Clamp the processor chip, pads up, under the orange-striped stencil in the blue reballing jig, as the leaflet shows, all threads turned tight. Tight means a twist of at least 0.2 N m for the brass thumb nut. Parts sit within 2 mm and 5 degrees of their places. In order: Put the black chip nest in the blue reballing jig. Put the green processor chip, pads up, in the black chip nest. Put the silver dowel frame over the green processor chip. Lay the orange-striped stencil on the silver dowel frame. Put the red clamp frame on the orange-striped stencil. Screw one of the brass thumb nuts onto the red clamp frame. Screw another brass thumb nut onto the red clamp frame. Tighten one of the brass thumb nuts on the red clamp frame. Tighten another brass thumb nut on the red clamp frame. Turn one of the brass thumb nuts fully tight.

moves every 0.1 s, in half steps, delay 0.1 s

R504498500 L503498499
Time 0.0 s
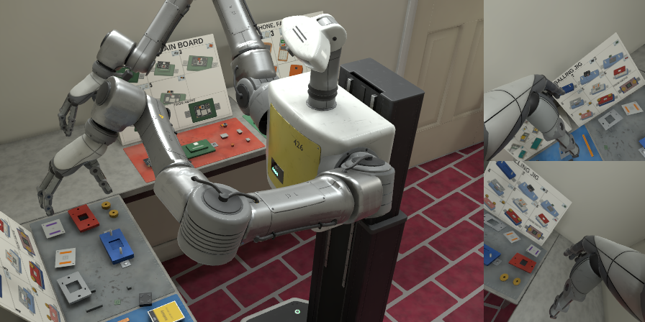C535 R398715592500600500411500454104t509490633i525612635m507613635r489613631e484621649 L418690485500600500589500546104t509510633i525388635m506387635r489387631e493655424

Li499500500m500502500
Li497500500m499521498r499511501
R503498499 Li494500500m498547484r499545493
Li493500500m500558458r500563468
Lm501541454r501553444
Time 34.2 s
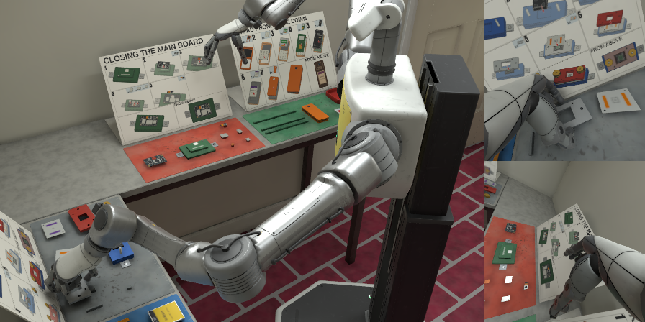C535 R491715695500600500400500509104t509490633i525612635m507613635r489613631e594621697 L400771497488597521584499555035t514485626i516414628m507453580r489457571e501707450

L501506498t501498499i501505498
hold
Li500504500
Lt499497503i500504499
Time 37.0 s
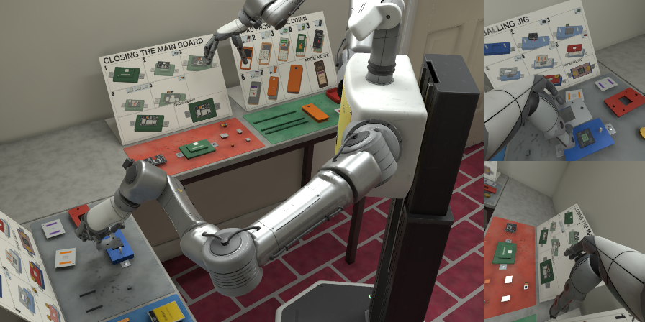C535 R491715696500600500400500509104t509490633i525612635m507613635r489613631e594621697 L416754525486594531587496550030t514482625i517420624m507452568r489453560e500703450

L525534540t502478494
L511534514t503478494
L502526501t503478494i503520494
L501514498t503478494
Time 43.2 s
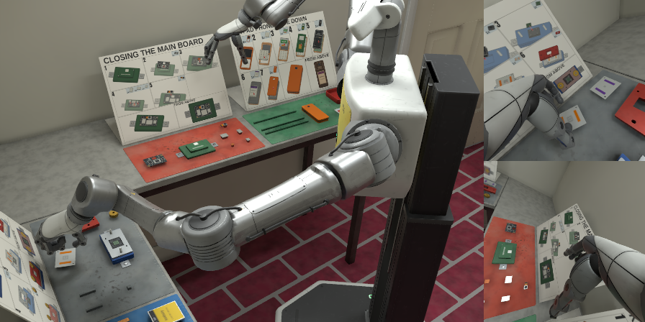C535 R491715696500600500400500509104t509490633i525612635m507613635r489613631e594621697 L389764522497598518598499522029t515480622i517418623m507453580r489457572e489703466

L503504499
hold
hold
hold
L503510499
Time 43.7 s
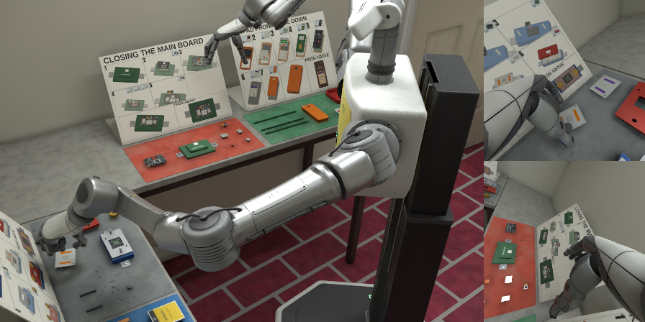C535 R491715696500600500400500509104t509490633i525612635m507613635r489613631e594621697 L389765522497598518598499521029t515480622i517418623m507453580r489457572e489703466

L503522499
L501528498
L501526498
L502518501
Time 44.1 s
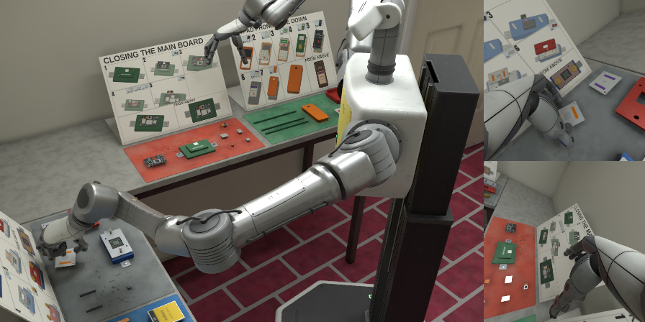C535 R491715696500600500400500509104t509490633i525612635m507613635r489613631e594621697 L389770522497598518598499521029t515480622i517418623m507453580r489457572e489706467

L503512499
L503508499
L503506499
L501502498
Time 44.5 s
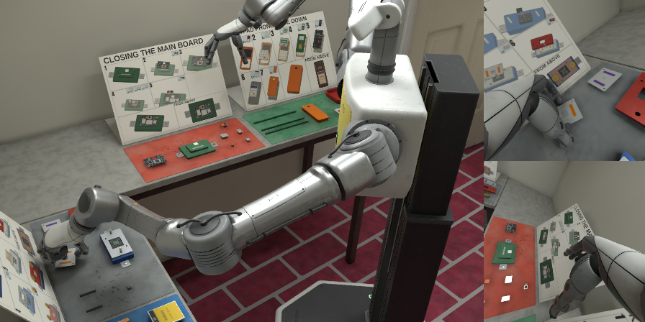C535 R491715696500600500400500509104t509490633i525612635m507613635r489613631e594621697 L389773522497598518598499521029t515480622i517418623m507453580r489457572e489708468

hold
hold
L503498499t500499500i500502500
Lt500496500i500505501
hold
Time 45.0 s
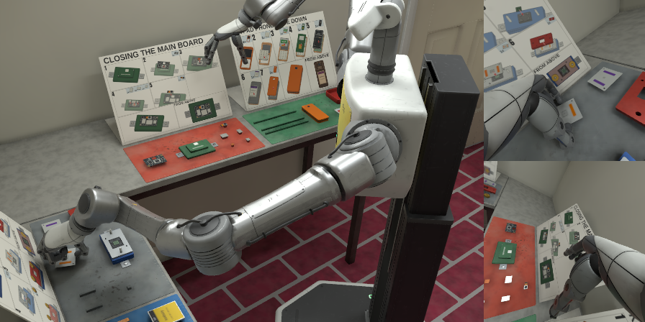C535 R491715696500600500400500509104t509490633i525612635m507613635r489613631e594621697 L389773522497598518598499521027t515479622i517420623m507453580r489457572e489708468

Li500504500
Lt500499500i500502499r500500499
Lt500495499i501506498m500500497r500500497
Lt500495499
Lt500495499m500500496r500500497
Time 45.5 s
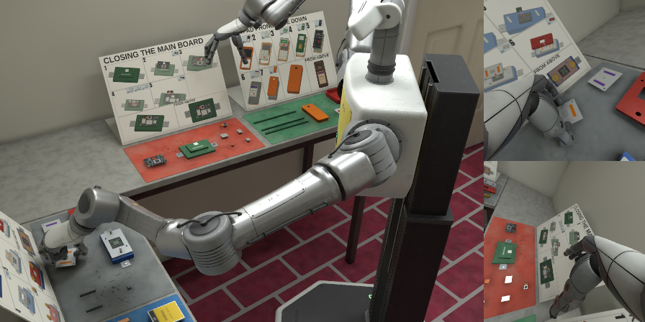C535 R491715696500600500400500509104t509490633i525612635m507613635r489613631e594621697 L389773522497598518598499521024t515478622i517423623m507453579r489457570e489708468

Lm500500497r500500497
Lt500497499i500503499m500500497r500500497
Lm500500497r500499497
Li500503500
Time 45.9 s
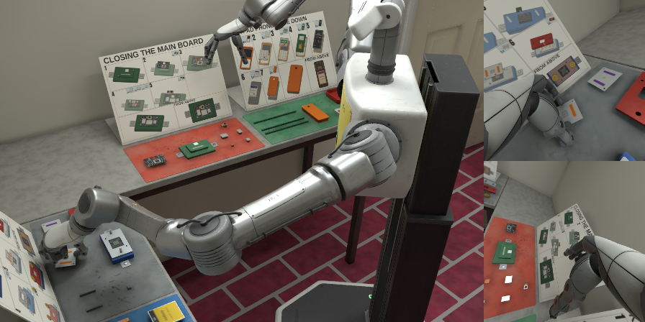C535 R491715696500600500400500509104t509490633i525612635m507613635r489613631e594621697 L389773522497598518598499521024t515478622i517423623m507453574r489456566e489708468

L503498499
L503494499
L503490499
L501486498
L501482498
